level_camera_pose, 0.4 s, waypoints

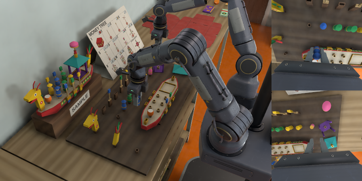R 123 770 1258, 0 100 0, 44 0 90, 22. L 9 839 910, -1 100 0, 44 0 90, 22. Base. Camera 1746, 0 65 76, 100 0 0
R531693565500600500544500590022 L502710477499600500544500590022 B500500500

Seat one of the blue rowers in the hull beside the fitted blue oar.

L524712477500600500544500590019
